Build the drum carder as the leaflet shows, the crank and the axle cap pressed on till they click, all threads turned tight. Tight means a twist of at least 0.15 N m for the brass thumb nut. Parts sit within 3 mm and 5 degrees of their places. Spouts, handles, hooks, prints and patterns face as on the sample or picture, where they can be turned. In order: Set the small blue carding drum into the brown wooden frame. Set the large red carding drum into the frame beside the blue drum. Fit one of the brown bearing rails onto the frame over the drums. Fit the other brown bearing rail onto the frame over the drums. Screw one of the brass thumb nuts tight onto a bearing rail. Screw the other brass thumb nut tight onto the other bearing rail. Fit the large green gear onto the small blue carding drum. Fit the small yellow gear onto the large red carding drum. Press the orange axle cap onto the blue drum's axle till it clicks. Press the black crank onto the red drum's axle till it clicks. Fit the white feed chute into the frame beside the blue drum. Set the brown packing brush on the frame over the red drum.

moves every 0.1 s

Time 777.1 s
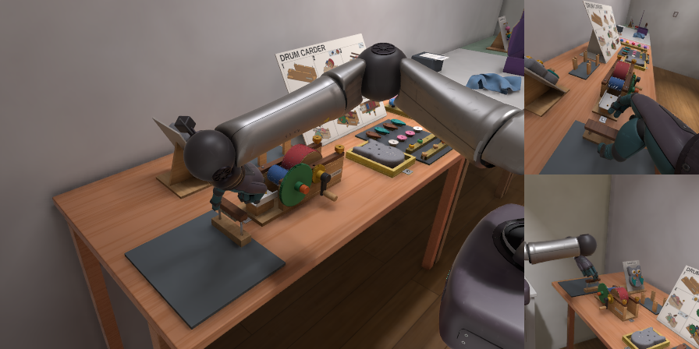C531 R486615417471590532573500568053t515512624i524580625m506581625r490540566l479539560e556551424

R499517502t500501500i500499500m501500500e494489494
R500511501t500505500i500498500m500499500r500500499l500500499e495491495
Rt500503500i500497500m500496500r499500500l500501500
R501501500i500495500m500495500r500500501l500500501
Ri500499500m500499500r500500501l500500501
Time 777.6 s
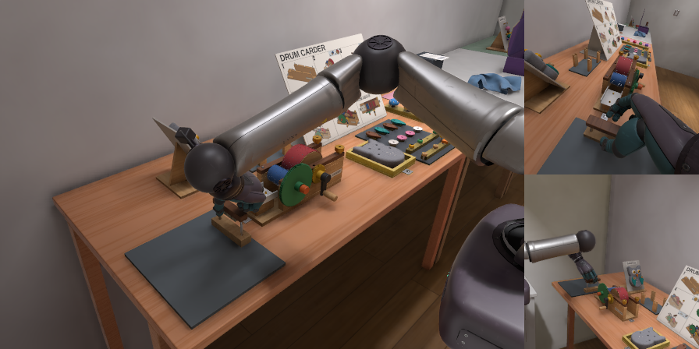C531 R486619417471590532573500568038t515521624i524573625m506574625r490540566l479539559e554547422

Rt500507499i499497500m500498500r500500499l500500499
Rt500499500i499500500m500500501r500500499l500500499
Rt500504500i500497500m500497500
R501500500i501495500m500495500r500500501e499495498
Rt500504500m500494500e499494498
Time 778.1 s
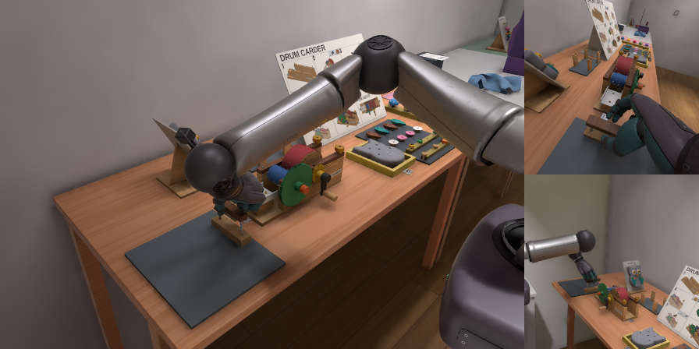C531 R486619418471590532573500568031t515524624i523570625m506571625r490540565l478539559e554547422

Rt500504500i500495500m500495500
Ri500495500m500495500
Rt500503500i500495500m500495500
Rt500504500i500495500m500495500
Rt500499500i500499500m500495500
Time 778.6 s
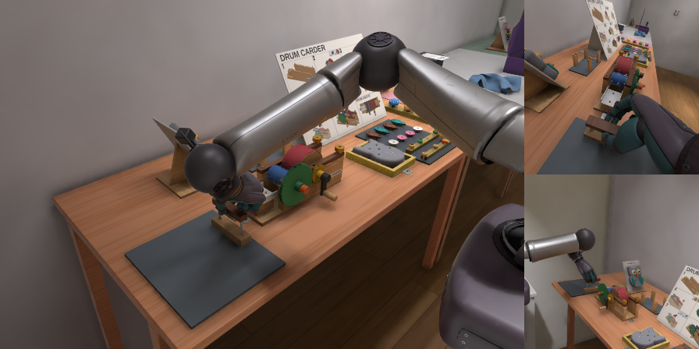C531 R486620418471590532573500568018t515529624i524562626m506562626r490540566l478539559e554546421

Rt500503499i499498499m500498499
Rt501511497i499495498m500496498r500500498l501500499
Rt501518495i499493498m500494497r500500497l501501497
Rt501518495i499492498m499493497r500500497
R501496500i498491498m499492497r500500497l501500497e500493498
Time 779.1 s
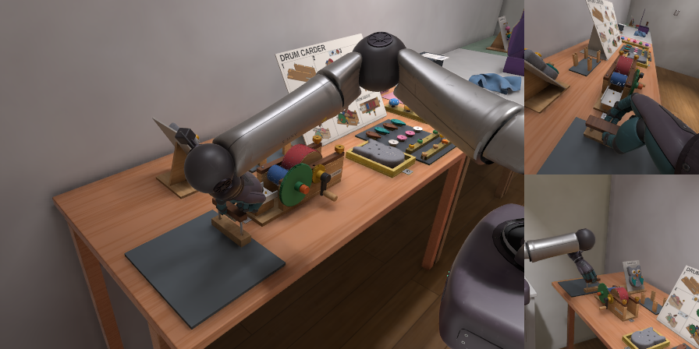C531 R486620418471590532573500568016t515530624i524561625m507561625r490540564l479540557e554546421

R501489500i498491497r500500497l500500498e500482495
R502479500t502517495r500500497l500500498e501470491
R502470501r500500497l500500498e503462489
R507462506500500501500e511455489
R516454516r500501497l500501498e525453494
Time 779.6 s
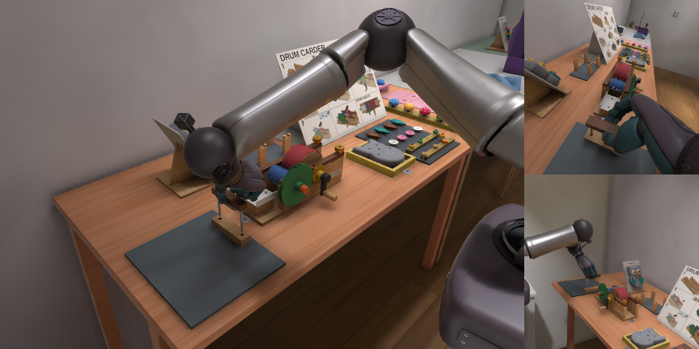C531 R486611418471590532573500568016t515530624i523560625m506561625r490540559l479540553e555534418

R528452529501501502500
R538454540
R545459547501500502500r500501499l500501499
R549463551501500501500e565472506
R551468552e565477504
